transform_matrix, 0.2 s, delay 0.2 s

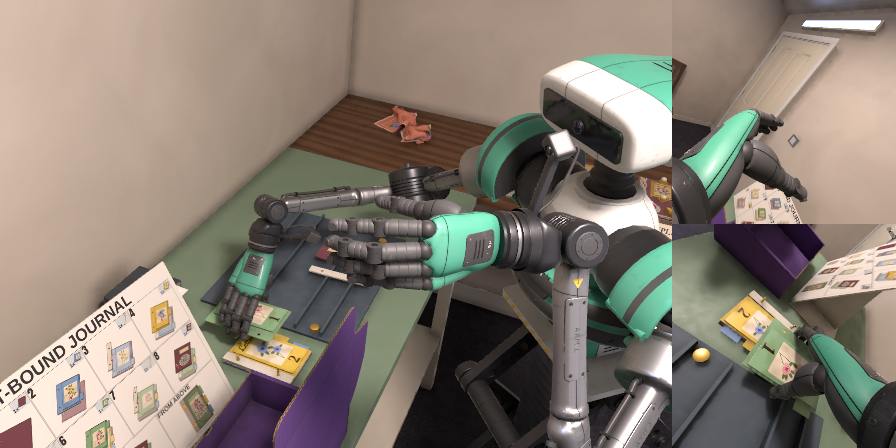R 515 -323 48, -7 -14 -99, 59 79 -15, 96, tips 14 21 127, 21 132 105, 5 131 108, -13 131 104, -30 124 84. L 499 179 610, 73 -67 -11, -68 -70 -22, 96, tips 15 12 123, 21 -106 124, 4 -106 125, -13 -107 122, -28 -104 102. Base. Camera 708 705 979, -27 -79 -56, -96 28 6
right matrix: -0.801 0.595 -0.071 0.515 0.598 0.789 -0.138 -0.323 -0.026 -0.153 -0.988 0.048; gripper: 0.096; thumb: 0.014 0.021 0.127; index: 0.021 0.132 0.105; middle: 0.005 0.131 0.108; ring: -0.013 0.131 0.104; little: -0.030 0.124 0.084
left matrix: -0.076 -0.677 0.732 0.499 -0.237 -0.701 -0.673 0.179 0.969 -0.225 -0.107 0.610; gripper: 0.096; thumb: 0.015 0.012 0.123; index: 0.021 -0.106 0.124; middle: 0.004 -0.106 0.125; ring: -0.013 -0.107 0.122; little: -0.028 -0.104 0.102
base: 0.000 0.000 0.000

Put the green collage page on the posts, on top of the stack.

right matrix: -0.795 0.603 -0.066 0.511 0.605 0.783 -0.143 -0.310 -0.035 -0.154 -0.988 0.049; gripper: 0.081; thumb: 0.015 0.025 0.127; index: 0.021 0.130 0.107; middle: 0.005 0.130 0.109; little: -0.031 0.124 0.085
left matrix: -0.076 -0.677 0.732 0.500 -0.237 -0.701 -0.673 0.179 0.969 -0.224 -0.107 0.610
